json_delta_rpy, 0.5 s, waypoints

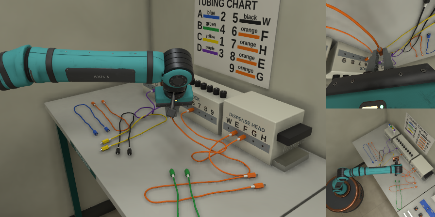R 791 -425 974, 31 44 -84, -80 60 1, 13. Camera 196 -1045 1384, 61 68 -42, 73 -68 -3

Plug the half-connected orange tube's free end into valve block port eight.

{"arm": {"position": {"x": 55.8, "y": 6.5, "z": -5.7}, "rotation": {"roll": -0.1, "pitch": -0.7, "yaw": -48.6}, "grip": 0.00}}
